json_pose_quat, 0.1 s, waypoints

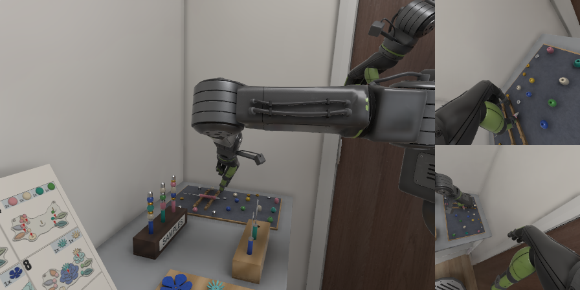R 293 43 368, 0 0 -100, 100 0 0, 96, tips 15 -12 123, 21 106 124, 4 106 125, -13 107 122, -28 104 102. L 552 314 75, 24 19 -95, -72 69 -4, 14, tips 14 -26 124, 15 -67 126, 7 -43 74, -10 -40 66, -21 -39 59. Base. Camera -229 683 404, 90 -39 -21, -39 -92 3
{"right": {"position": [0.293, 0.043, 0.368], "rotation": [0.000, 0.707, 0.707, -0.001], "gripper": 0.096, "thumb": [0.015, -0.012, 0.123], "index": [0.021, 0.106, 0.124], "middle": [0.004, 0.106, 0.125], "ring": [-0.013, 0.107, 0.122], "little": [-0.028, 0.104, 0.102]}, "left": {"position": [0.552, 0.314, 0.075], "rotation": [0.149, -0.391, 0.907, 0.040], "gripper": 0.014, "thumb": [0.014, -0.026, 0.124], "index": [0.015, -0.067, 0.126], "middle": [0.007, -0.043, 0.074], "ring": [-0.010, -0.040, 0.066], "little": [-0.021, -0.039, 0.059]}, "base": [0.000, 0.000, 0.000]}

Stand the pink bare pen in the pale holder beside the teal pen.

{"right": {"position": [0.294, 0.043, 0.368], "rotation": [0.000, 0.707, 0.707, 0.000]}, "left": {"position": [0.577, 0.348, 0.074], "rotation": [0.036, -0.414, 0.909, 0.017], "gripper": 0.015, "index": [0.015, -0.068, 0.126], "middle": [0.006, -0.043, 0.074], "ring": [-0.010, -0.041, 0.065]}}
